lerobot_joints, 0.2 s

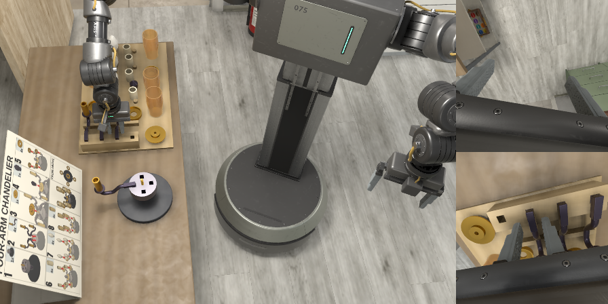R joints 85 71 -121 99 -55 -7 -91, 387 -535 87, 0 0 -100, 45 -89 0, 30. L joints 134 34 -124 105 -75 32 155, 505 291 445, 0 0 -100, 0 100 0, 110. Torso joints 893. Base. Camera 1109 33 1369, -52 -13 -85, -34 94 6
{"right_j1.pos": 84.9, "right_j2.pos": 71.4, "right_j3.pos": -121.2, "right_j4.pos": 98.5, "right_j5.pos": -54.5, "right_j6.pos": -6.6, "right_j7.pos": -91.4, "right_grip.pos": 27, "left_j1.pos": 133.8, "left_j2.pos": 34.0, "left_j3.pos": -123.6, "left_j4.pos": 104.9, "left_j5.pos": -74.8, "left_j6.pos": 32.3, "left_j7.pos": 154.6, "left_grip.pos": 100, "t1.pos": 893.4, "forward.pos": 0.0, "left.pos": 0.0, "turn_left.pos": 0.0}

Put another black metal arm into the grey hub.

{"right_j1.pos": 82.6, "right_j2.pos": 70.4, "right_j3.pos": -121.4, "right_j4.pos": 97.1, "right_j5.pos": -52.1, "right_j6.pos": -6.9, "right_j7.pos": -91.9, "right_grip.pos": 27, "left_j1.pos": 133.8, "left_j2.pos": 34.0, "left_j3.pos": -123.6, "left_j4.pos": 104.9, "left_j5.pos": -74.8, "left_j6.pos": 32.3, "left_j7.pos": 154.6, "left_grip.pos": 100, "t1.pos": 893.3, "forward.pos": 0.2, "left.pos": 0.0, "turn_left.pos": 0.0}
